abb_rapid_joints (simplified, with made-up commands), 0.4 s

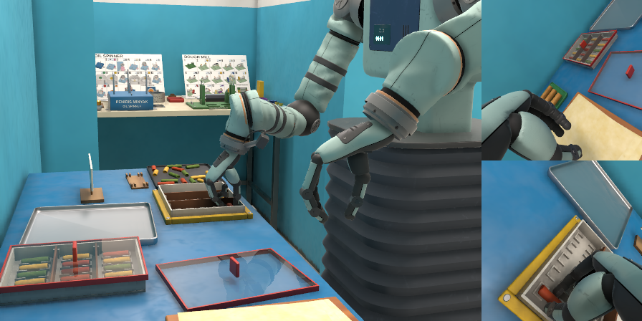R joints 22 13 -37 100 46 -115 85, 389 -75 819, -33 0 -95, 94 -5 -33, 4, tips 12 26 104, 13 49 105, 6 36 61. L joints 14 103 -41 117 71 -27 42, 387 430 963, 0 0 -100, -98 17 0, 22, tips 13 -22 105, 17 -56 105, 3 -57 105. Torso joints 325. Base. Camera 673 1021 1166, -26 -94 -22, -96 26 2
T_ROB_R: MoveAbsJ [21.8,13.1,-37.4,99.8,46.3,-115.0,85.2], v10, fine, tool0;
T_ROB_R: g_MoveTo 4.0;
T_ROB_R: Set_thumb [12.3,26.1,104.4];
T_ROB_R: Set_index [13.3,49.0,104.9];
T_ROB_R: Set_middle [5.6,36.4,61.3];
T_ROB_L: MoveAbsJ [14.1,102.7,-41.3,116.8,71.0,-26.7,41.7], v10, fine, tool0;
T_ROB_L: g_MoveTo 21.6;
T_ROB_L: Set_thumb [12.8,-22.2,104.6];
T_ROB_L: Set_index [17.5,-56.1,105.5];
T_ROB_L: Set_middle [3.5,-56.7,105.4];
Set_torso [324.8];
Set_base [0.0,0.0,0.0];

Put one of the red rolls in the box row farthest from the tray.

T_ROB_R: MoveAbsJ [22.4,12.3,-35.8,100.9,48.1,-118.4,85.8], v40, fine, tool0;
T_ROB_R: g_MoveTo 10.6;
T_ROB_R: Set_thumb [12.3,22.2,104.5];
T_ROB_R: Set_index [12.8,53.1,106.0];
T_ROB_R: Set_middle [5.5,36.5,61.8];
T_ROB_L: MoveAbsJ [14.1,102.8,-41.3,116.8,71.0,-26.6,41.7], v10, fine, tool0;
T_ROB_L: g_MoveTo 22.2;
T_ROB_L: Set_thumb [12.8,-21.7,104.9];
T_ROB_L: Set_index [17.5,-56.2,105.5];
T_ROB_L: Set_middle [3.5,-57.1,105.3];
Set_base [0.0,-0.1,0.0];
